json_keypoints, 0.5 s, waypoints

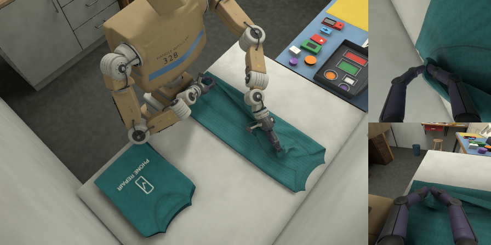R 203 86 33, -15 89 -42, 99 16 0, 0, tips 0 -10 147, 0 7 147. L 660 -33 53, 80 -29 -53, -39 42 -82, 0, tips 0 2 145, 0 -14 145. Base. Camera 746 -611 1163, -37 33 -87, 74 66 -6
{"right": {"points": [221.1, -21.4, 83.7, 193.6, 84.2, 32.8, 213.3, 87.4, 32.8], "thumb": [0.0, -9.6, 146.6], "index": [0.0, 6.6, 146.9]}, "left": {"points": [564.1, 2.7, 116.6, 655.8, -28.4, 45.1, 663.6, -36.8, 61.5], "thumb": [0.0, 1.7, 144.8], "index": [0.0, -14.5, 144.9]}, "base": [0.0, 0.0, 0.000]}

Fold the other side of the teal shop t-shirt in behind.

{"right": {"points": [221.1, -21.5, 83.6, 170.3, 80.3, 32.8, 236.5, 91.2, 32.8], "thumb": [0.0, -30.6, 145.5], "index": [0.0, 31.0, 146.5]}, "left": {"points": [563.5, 2.8, 115.9, 646.3, -18.8, 25.6, 671.9, -46.1, 79.5], "thumb": [0.0, 30.3, 146.3], "index": [0.0, -29.7, 147.0]}, "base": [0.2, 0.0, 0.000]}
